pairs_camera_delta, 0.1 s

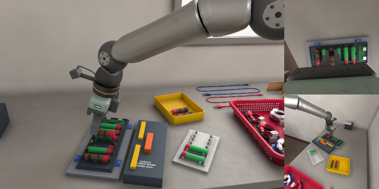R -132 96 725, -28 85 45, 13 -43 89, 16. Camera 1301, 3 -90 -43

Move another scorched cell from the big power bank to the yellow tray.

position x=+21 y=-23 z=+12 rotation rx=+0.1 ry=-2.2 rz=-1.1 grip=-16
